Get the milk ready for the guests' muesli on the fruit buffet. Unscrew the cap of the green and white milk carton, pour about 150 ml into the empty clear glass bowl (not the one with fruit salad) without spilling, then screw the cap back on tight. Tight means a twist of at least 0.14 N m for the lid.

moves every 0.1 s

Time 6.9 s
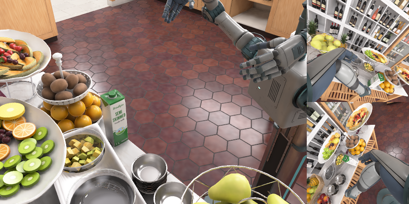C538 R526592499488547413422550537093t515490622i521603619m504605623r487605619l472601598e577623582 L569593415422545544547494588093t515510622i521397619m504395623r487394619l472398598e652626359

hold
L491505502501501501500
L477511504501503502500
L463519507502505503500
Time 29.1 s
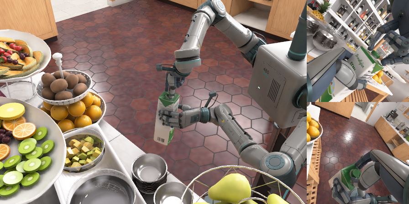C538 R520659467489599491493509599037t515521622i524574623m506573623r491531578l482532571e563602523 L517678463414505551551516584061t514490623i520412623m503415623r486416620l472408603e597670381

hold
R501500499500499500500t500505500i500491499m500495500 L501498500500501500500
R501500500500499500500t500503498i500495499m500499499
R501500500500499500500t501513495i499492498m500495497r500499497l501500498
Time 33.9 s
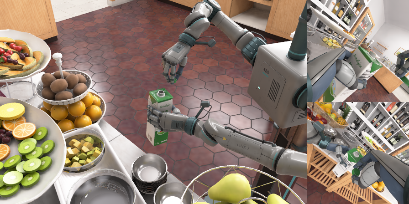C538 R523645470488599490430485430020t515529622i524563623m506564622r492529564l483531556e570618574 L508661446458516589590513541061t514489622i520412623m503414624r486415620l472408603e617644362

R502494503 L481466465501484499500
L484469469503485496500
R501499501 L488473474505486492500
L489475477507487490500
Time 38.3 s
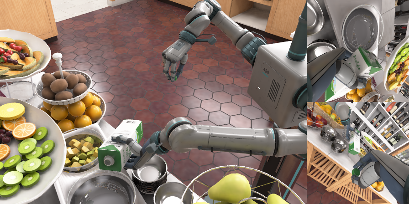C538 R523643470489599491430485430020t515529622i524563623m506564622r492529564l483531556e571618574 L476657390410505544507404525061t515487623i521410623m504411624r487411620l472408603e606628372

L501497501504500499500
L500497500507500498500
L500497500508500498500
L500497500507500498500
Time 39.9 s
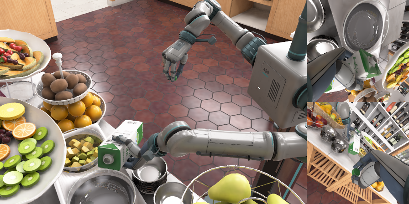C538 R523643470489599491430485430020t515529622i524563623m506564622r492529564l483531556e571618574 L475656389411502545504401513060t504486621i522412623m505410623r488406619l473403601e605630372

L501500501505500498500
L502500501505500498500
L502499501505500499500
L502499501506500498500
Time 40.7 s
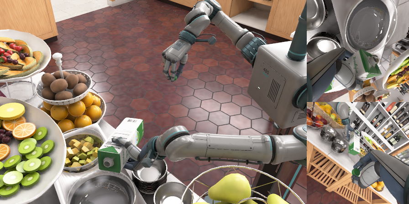C538 R523644470489599491430485430020t515529622i524563623m506564622r492529564l483531556e571618574 L475658390411500545501400503060t504486621i522412623m505410623r488407619l473403601e604633372

Rt501513496m500495499 L502497500
hold
hold
hold
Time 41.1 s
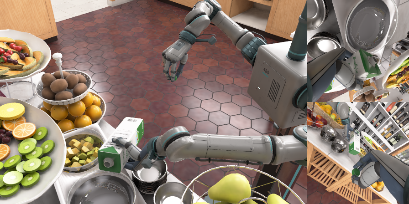C538 R523643470489599490430485430020t515529622i524563623m506564622r492529564l483531556e571618574 L475658390411500545501400502060t504486621i522412623m505410623r488407619l473403601e604633372

Rt501512497
hold
Rt501511497
Ri498493498m501496498
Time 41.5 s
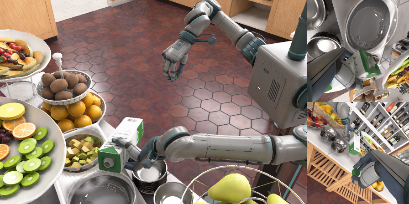C538 R523643470489599491430485430020t515529622i524562623m506564622r492529564l483531556e571618574 L475658390411501545501400502060t504486621i522412623m505410623r488407619l473403601e604633372

hold
hold
L501498501503500499500
Rt502513496i499492498 L502499501505500499500
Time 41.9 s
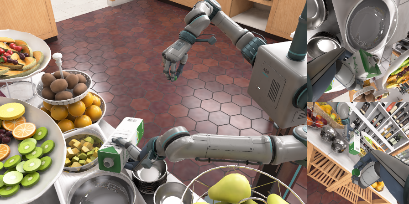C538 R523643470489599491430485430020t515529622i523563623m507564622r492529564l483531556e571618574 L475658390411500545500400502060t505486621i522412623m505410623r488407619l473403601e604633372

Rt502514495m499495498
Ri499491498
Rm500494498 L501497501502500499500
Rt502515495i498490497
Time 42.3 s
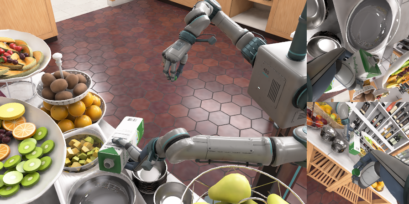C538 R523643470489599491430485430020t515529622i524563623m506564622r492529564l483531556e571618574 L475658390411500545500400499060t505486621i522412623m505410623r488407619l473403601e604633372

Rm500493497
hold
Rt502516495
Rt503517494i498489497m500493497
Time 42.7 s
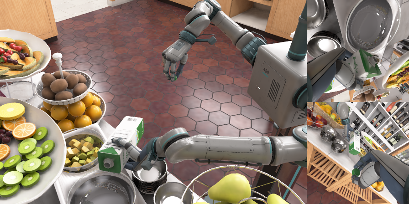C538 R523643470489599491430485430019t515529622i523563622m506564622r492529564l483531556e571618574 L475658390411500545500400499060t505486621i522412623m505410623r488407619l473403601e604633372

Rt503518494m500492497
hold
Ri499488497
hold
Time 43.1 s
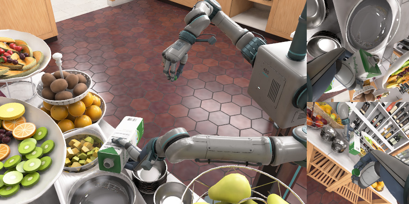C538 R523643470489599491430485430019t516529622i523563623m506564622r492529564l483531556e571618574 L475658390411500545500400499060t505486621i522412623m505410623r488407619l473403601e604633372

hold
L501498500503500499500
L501499500505500498500
Rt501517494i498490497m499493497
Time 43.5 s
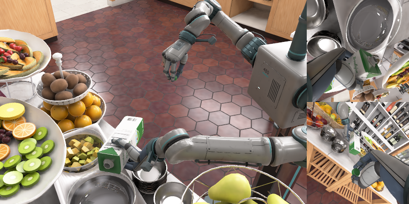C538 R523643470489599490430485430019t516529622i524562623m507564622r492529564l483531556e571618574 L475659389411500545499400497060t505486621i522412623m505410623r488407619l473403601e604634372

L502497501
hold
hold
hold
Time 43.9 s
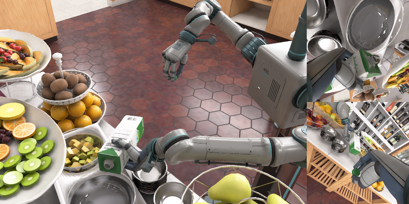C538 R523643470489599490430485430019t515529622i524562622m506564622r492529564l483531556e571618574 L475658389411500545499400497060t505486621i522412623m505410623r488407619l473403601e604634372

hold
Rt502518494i498489497
hold
hold
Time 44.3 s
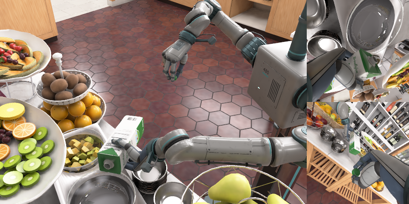C538 R523644470489599491430485430019t515529622i524562623m506564622r492529564l483531556e571618574 L475658389411500545499400497060t505486621i522412623m505410623r488407619l473403601e604634372

hold
hold
L501498501503500499500
L501498501505500499500
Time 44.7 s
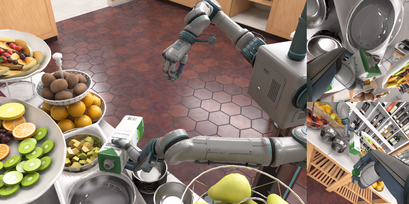C538 R523643470489599491430485430019t515529622i524562623m506564622r492529564l483531556e571618574 L475659389411500545498400496060t505486621i522412623m505410623r488407619l473403601e603634372

hold
hold
hold
hold
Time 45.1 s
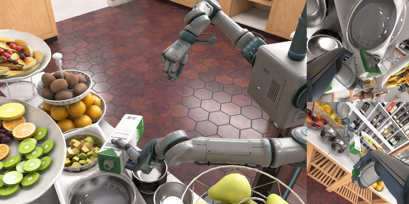C538 R523643470489599491430485430019t515529622i524562623m506564622r492529564l483531556e571618574 L475658390411499545498400494060t505486621i522412623m505410623r488407619l473403601e603635372

hold
hold
hold
hold
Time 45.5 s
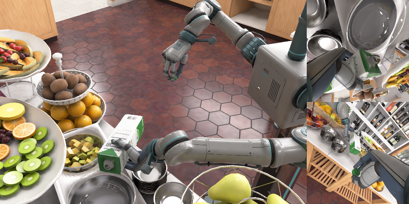C538 R523643470489599491430485430019t515529622i524562623m506564622r492529564l483531556e571618574 L475659390411499545498400494060t505486621i522412623m505410623r488407619l473403601e603635372

hold
hold
hold
L501497501503500499500
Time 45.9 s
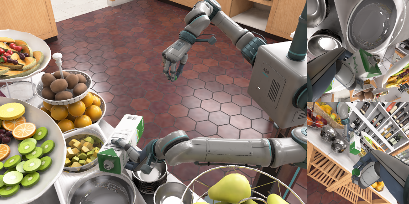C538 R523643470489599491430485430019t515529622i524562623m506564622r492529564l483531556e571618574 L475659390411499545498400494060t505486621i522412623m505410623r488407619l473403601e603635372

L501497501505500498500
hold
hold
hold
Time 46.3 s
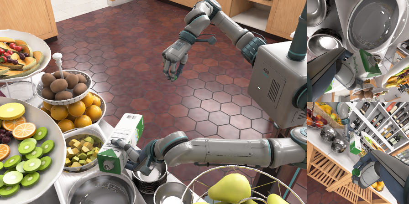C538 R523644470489599491430485430019t515529622i524562623m506564622r492529564l483531556e571618574 L475659389411499545497400491060t505486621i522412623m505410623r488407619l473403601e603635372

hold
hold
hold
hold
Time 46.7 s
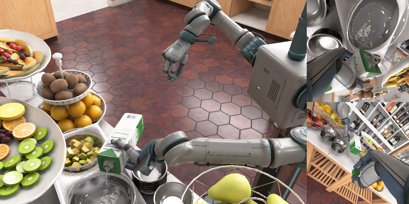C538 R523643470489599491430485430019t515529622i524562623m506564622r492529564l483531556e571618574 L475659390411499545497400491060t505486621i522412623m505410623r488407619l473403601e603635372

hold
hold
hold
L502497500498500501500
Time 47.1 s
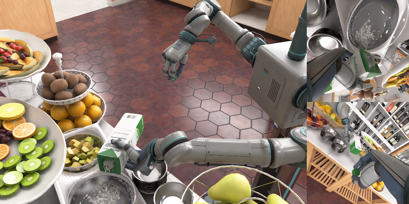C538 R523643470489599491430485430019t515529622i524562623m506564622r492529564l483531556e571618574 L475658390411499545497400491060t505486621i522412623m505410623r488407619l473403601e603635372

L502496501494500502500
L502495501493500502500r500507501l499502501
L502494501494500502500
L501495500497500501500
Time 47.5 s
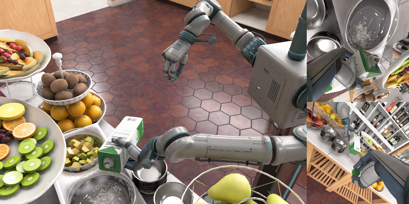C538 R523643470489599490430485430019t515529622i524562623m506564622r492529564l483531556e571618574 L475658390411500545501400503060t505487621i522412623m505410623r488407619l472404601e604633372

hold
hold
hold
hold
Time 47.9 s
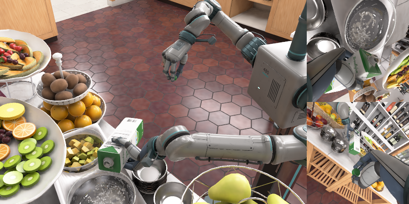C538 R523644470489599491430485430019t515529622i524562623m506564622r492529564l483531556e571618574 L475658389411501545501400504060t505487621i522412623m505410623r488407619l472404601e604632372

L502497501
hold
hold
hold
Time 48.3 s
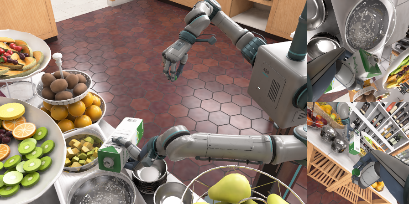C538 R523643470489599491430485430019t515529622i524562623m506564622r492529564l483531556e571618574 L475658390411501545501400504060t505487621i522412623m505410623r488407619l472404601e604632372

hold
hold
hold
hold
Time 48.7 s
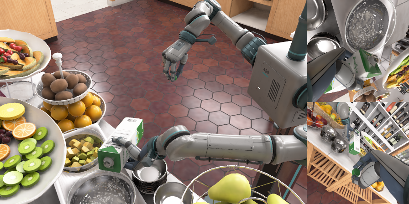C538 R523643470489599491430485430019t515529622i524562623m506564622r492529564l483531556e571618574 L475658390411501545501400504060t505487621i522412623m505410623r488407619l472404601e604632372

hold
hold
hold
hold
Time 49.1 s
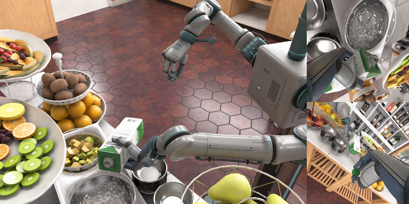C538 R523643470489599491430485430019t515529622i524562623m506564622r492529564l483531556e571618574 L475658390411501545501400504060t505487621i522412623m505410623r488407619l472404601e604632372

hold
hold
hold
hold
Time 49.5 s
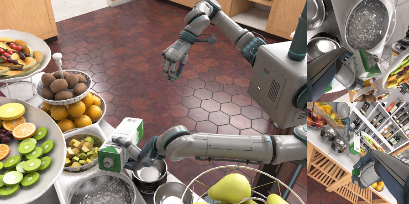C538 R523643470489599491430485430019t515529622i524562623m506564622r492529564l483531556e571618574 L475658390411501545501400504060t505487621i522412623m505410623r488407619l472404601e604632372

hold
hold
hold
hold
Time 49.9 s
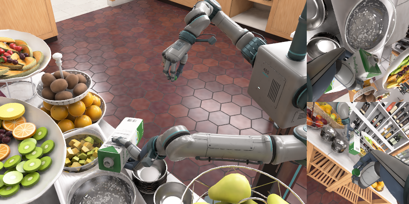C538 R523643470489599491430485430019t515529622i524562623m506564622r492529564l483531556e571618574 L475658390411501545501400504060t505487621i522412623m505410623r488407619l472404601e604632372

hold
hold
hold
hold
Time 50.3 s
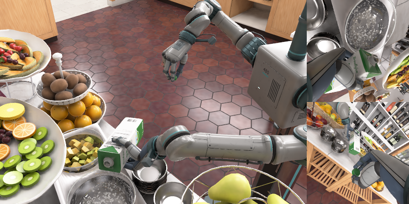C538 R523643470489599491430485430019t515529622i524562623m506564622r492529564l483531556e571618574 L475658390411501545501400504060t505487621i522412623m505410623r488407619l472404601e604632372

hold
hold
hold
Rt502517494i497488497m501494498
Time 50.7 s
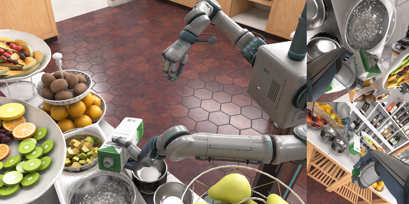C538 R523643470489599491430485430019t515529622i524562623m506564622r492529564l483531556e571618574 L475658390411501545501400504060t505487621i522412623m505410623r488407619l472404601e604632372

hold
hold
hold
Rt502516495i499489497
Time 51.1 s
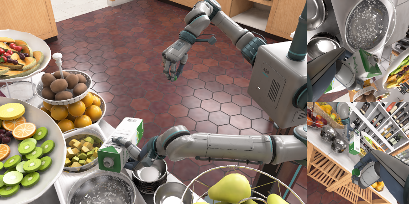C538 R523643470489599491430485430020t515529622i523563623m507564622r492529564l483531556e571618574 L475658390411501545501400504060t505487621i522412623m505410623r488407619l472404601e604632372

hold
hold
Rt501515495i499490497m499495498
hold
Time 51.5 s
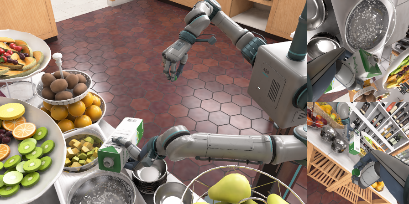C538 R523643470489599491430485430020t515529622i523562623m507564622r492529564l483531556e571618574 L475658390411501545501400504060t505487621i522412623m505410623r488407619l472404601e604632372

hold
Rt503516495i498490497m500494498
hold
hold
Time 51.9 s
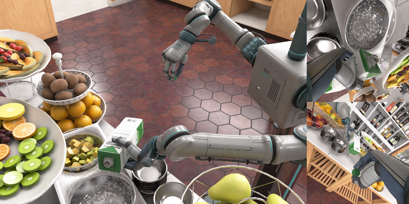C538 R523643470489599491430485430020t514529622i524562622m506564622r492529564l483531556e571618574 L475658390411501545501400504060t505487621i522412623m505410623r488407619l472404601e604632372

hold
hold
hold
hold
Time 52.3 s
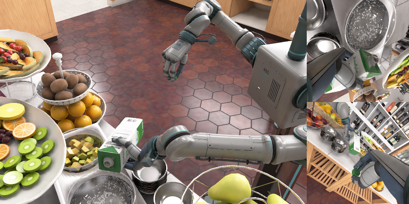C538 R523643470489599491430485430020t515529622i523562622m506564622r492529564l483531556e571618574 L475658390411501545501400504060t505487621i522412623m505410623r488407619l472404601e604632372

hold
hold
hold
hold
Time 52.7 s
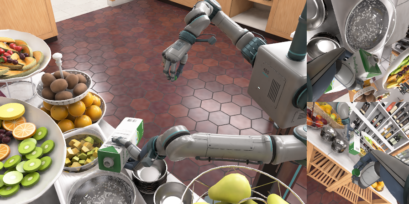C538 R523643470489599491430485430020t515529622i523562622m506564622r492529564l483531556e571618574 L475658390411501545501400504060t505487621i522412623m505410623r488407619l472404601e604632372

hold
hold
hold
hold
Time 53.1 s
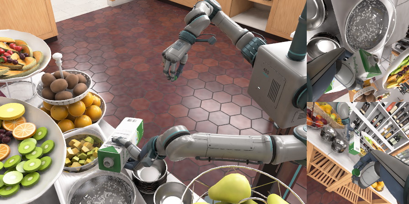C538 R523643470489599491430485430020t515529622i523562622m506564622r492529564l483531556e571618574 L475658390411501545501400504060t505487621i522412623m505410623r488407619l472404601e604632372

hold
hold
hold
L501498500504500499500
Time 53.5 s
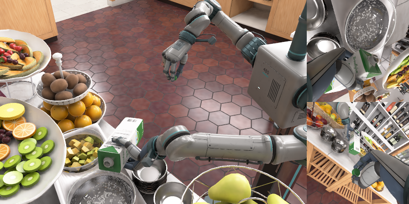C538 R523643470489599491430485430020t515529622i523562622m506564622r492529564l483531556e571618574 L475658390411501545501400504060t505487621i522412623m505410623r488407619l472404601e604632372

L501498498507500498500
L500498497508500497500
L500497497507499498500
L501496499507499498500
